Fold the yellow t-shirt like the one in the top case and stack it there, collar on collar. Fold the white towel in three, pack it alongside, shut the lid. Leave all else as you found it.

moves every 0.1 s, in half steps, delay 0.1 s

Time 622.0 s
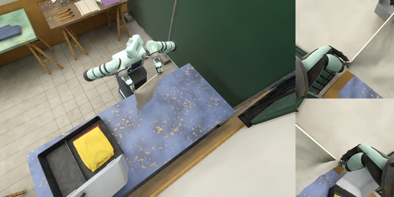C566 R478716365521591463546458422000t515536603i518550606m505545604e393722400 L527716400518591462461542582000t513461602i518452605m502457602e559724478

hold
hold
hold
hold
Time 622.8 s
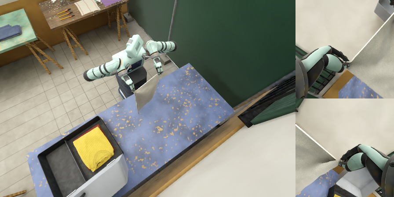C566 R478716365521591463546458422000t515536603i518550606m505545604e393722400 L527716400518591462461542582000t513461602i518452605m502457602e559724478

hold
hold
hold
hold
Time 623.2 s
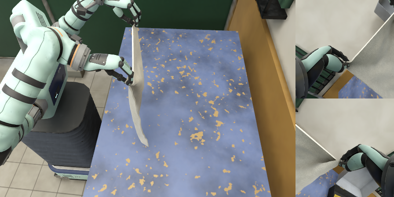C556 R483612341541591494590458487000t515536603i518550606m505545604e403619296 L486612401541591491412542520000t513461602i518452605m502457602e445620474

hold
hold
hold
hold
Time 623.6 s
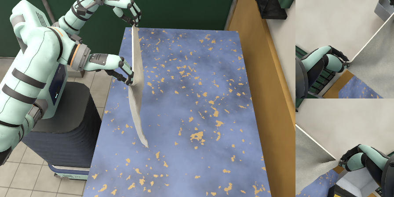C556 R483612341541591494590458487000t515536603i518550606m505545604e403619296 L486612401541591491412542520000t513461602i518452605m502457602e445620474

hold
hold
hold
R497496503
R489496511 L489498511
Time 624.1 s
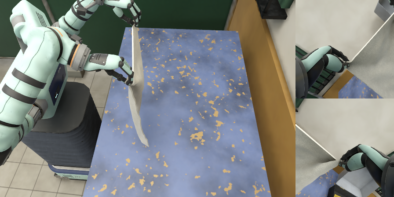C556 R483612341541591494590458487000t515536603i518550606m505545604e403619296 L486612401541591491412542520000t513461602i518452605m502457602e445620474

R480496518499500502500e511502504 L480498520499500502500
R473496526500500504500 L473496526500500504500
R471498530500500504500 L471496530500500504500
R466496532500502504500 L469496531500502504500
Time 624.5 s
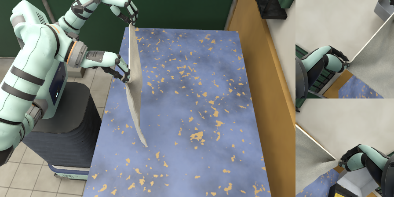C556 R479612345540592494591460487000t515536603i518550606m505545604e403618297 L482613405540591491411541520000t513461602i518452605m502457602e443619479

R463496535500502504500 L466498534500502504500
R460498536500500504500e508492512 L462498537500500504500
R460500538500500506500e510492512 L460498536500500506500
R458502537500502506500e507488515 L459500536502500507500
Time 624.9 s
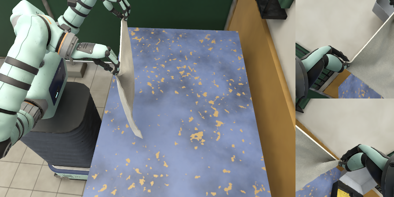C556 R471613352537593494592463486000t515536603i518550606m505545604e404615300 L474613412537592490410538521000t513461602i518452605m502457602e438618487

R456502537500502506500e507490515 L458502537502500507500
R453502538500500506500e504488517 L455502539500502506500
R453504538502500507500e500486517 L456504537502502507500
R455506534502502507500 L457506535502500507500
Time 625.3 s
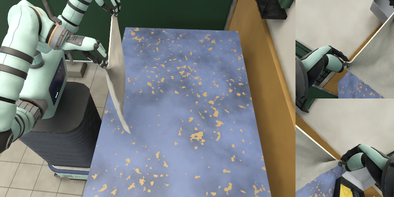C556 R461614360532594493593467486000t515536603i518550606m505545604e404612303 L465614420533594490409534522000t513461602i518452605m502457602e433618495

R456510530 L458510531502500507500
R460514527500500504500 L461514528502500507500
R465518525500500506500 L465518523500500506500
R471522519500500506500 L472522517500502504500
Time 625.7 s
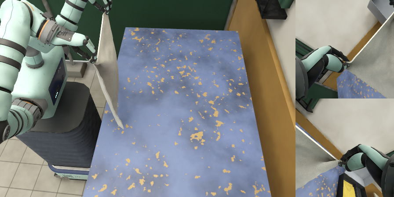C556 R452617367529596493594470485000t515536603i518550606m505545604e403610306 L456617427528595491407530522000t513461602i518452605m502457602e427619502

R477526515502502505500 L479524516500502504500
R486526508 L488524510500500504500
R493524502500500504500 L495524502500500504500
R504524500 L505524498
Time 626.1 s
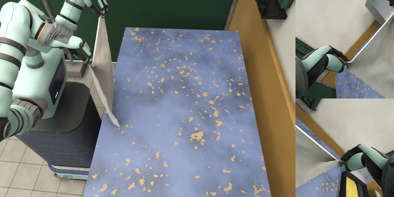C556 R448623370526596494595473484000t515536603i518550606m505545604e404610306 L453624430526596490407527523000t513461602i518453605m502457603e426621506

R516524498 L516524498501500503500
R525526497499500502500 L524526499
R529528496 L529526498501500503500
R531530497501500503500 L533530498
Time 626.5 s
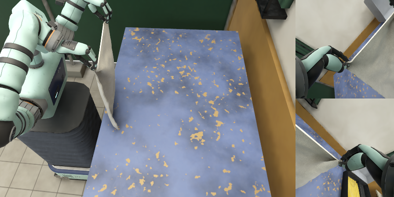C556 R453630369524597494596475484000t515536603i518550606m505545604e407613304 L457630429524597491406525523000t513461602i518453605m502457603e429624507

R536532496 L536532496499500502500e529530503
R538534495499500502500 L538534495499500502500
R541536494499500502500 L543536495501500503500
R545538494501500503500 L545538496
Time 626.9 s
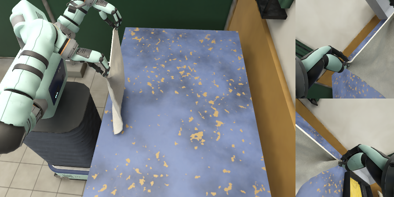C556 R461638368522597494596477484000t515536603i518550606m505545604e413617304 L466638428522597491406523523000t513461602i518453605m502457603e435630507

R547540494 L546540496499500502500
R549542495501500503500 L549542495
R552544494 L551544496501500503500
R552546494499500502500 L553546497
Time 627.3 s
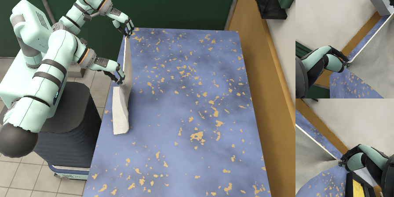C556 R473648367520598494597480484000t515536603i518550606m505545604e419622303 L477648428520598491405521524000t513461602i518453605m502457603e441637507

R553548495499500502500 L553546495499500502500
R556548494501500503500 L553548495499500502500
R557548492501500503500 L557548496501500503500
R556550494 L558548494501500503500
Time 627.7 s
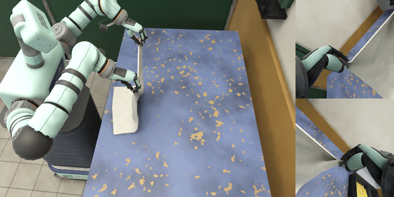C556 R486659366517598494597482484000t515535603i518550606m505545604e426628304 L490659427517598491405519524000t513461602i518453605m502457603e446646505

R559548492501500503500 L558548494499498502500
R556548494 L556550494499498502500
R556548494499500502500 L557548496499500502500
R556548494 L557546496499500502500
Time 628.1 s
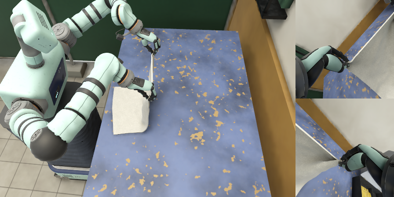C556 R499671365514599494598485484000t515535603i518550606m505545604e434635306 L503671425515599492404516523000t513461602i518453605m502457603e452654502

R556548494502500501500 L555546495499500502500
R554546493502500501500 L553546495499500502500
R552544494501500503500 L552544494501500503500
R550542493 L549542495
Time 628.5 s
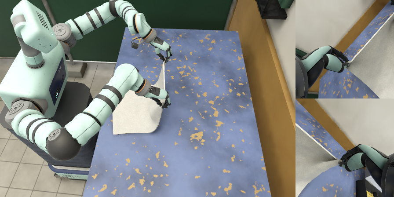C556 R512682364512599495598487484000t515535603i518550606m505545604e440642309 L516682425512599492404513523000t513461602i518453605m502457603e456662498

R547540494500500500500 L549540495500500500500
R545538496500500500500 L546538496499500502500
R543536495499500502500 L542536497
R541534494 L537534497500500500500
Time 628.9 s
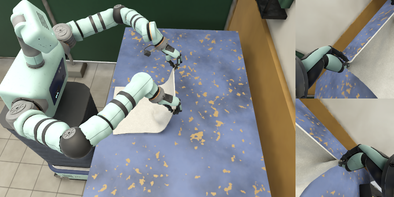C556 R523692363510599495598489484000t515535603i518549606m505545604e445648313 L527692424509599492403511524000t513461602i518453605m502457603e459668492

R538530495500500500500 L537532497500500500500
R534528496502500501500 L536528496499500502500
R531526497 L531524497
R527522495500502500500 L527522497
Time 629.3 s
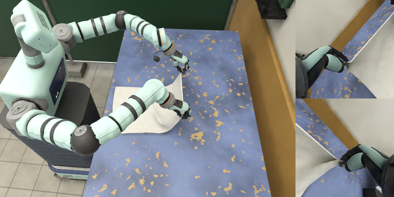C556 R531700362508600495598491484000t515535603i518549606m505545604e449654318 L536700423508599492403510524000t513461602i518453605m502457603e461672487

R523518496 L522518498500498500500
R511510498500500500500 L511508498
hold
hold
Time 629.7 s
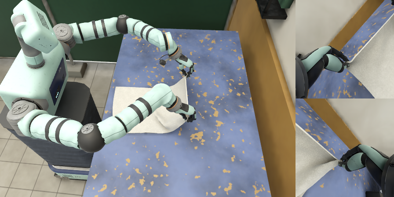C556 R536704362507600495598492484000t515535603i518549606m505545604e451657320 L541704423507599492403509523000t513461602i518453605m502457603e462674484

L496496500
hold
hold
R498496499 L498496499
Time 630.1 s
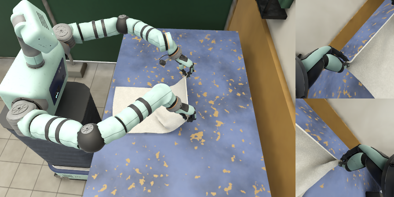C556 R536704362508600495598492484000t515535603i518549606m505545604e451657320 L540704423508599492403509523000t513461602i518453605m502457603e462674484

L498496499
R496496499
hold
hold
R501496498 L503496499
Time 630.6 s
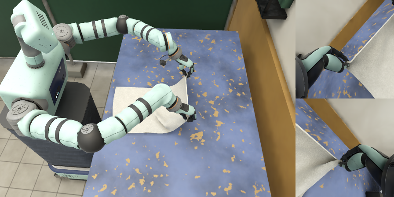C556 R536704362508600495598492484000t515535603i518549606m505545604e450656320 L541703423508599492403509523000t513461602i518453605m502457603e462674484

R505494498499500497500 L507494498501500498500
R505494498 L511492500
R507494498 L513490499
R509494499501500498500 L515490499499500497500
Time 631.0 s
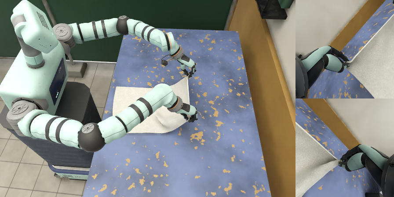C556 R538703361509599495598491484000t515535603i518549606m505545604e451657321 L544703422508599492403510523000t513461602i518453605m502457603e463673482

R509494499500500496500 L517490500500500496500
R509492499500500496500 L518488498500500496500
R509492499 L518486498500500496500
R510492497500500496500 L518486498
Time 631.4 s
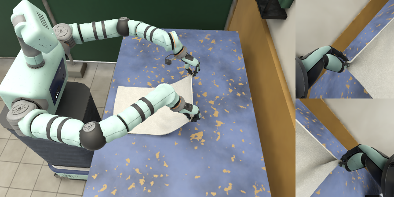C556 R540702361511599495598489484000t515535603i518549606m505545604e452657322 L548701422511599492404513523000t513461602i518453605m502457603e464673478

R510490497 L520486499500500496500
R509490499500500496500 L518484498
R509490499 L518482498500500496500
R509490499499500497500 L515482499
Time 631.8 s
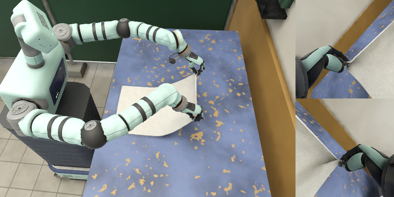C556 R543701361514599495598486484000t515535603i518549606m505545604e452658324 L553698421513599491404515523000t513461602i518453605m502457603e465671473

R507490498499500497500 L511482498501500496500
R506490500500500496500 L511484500501500496500
R504490500 L509484499
R503490499 L506484500499500497500
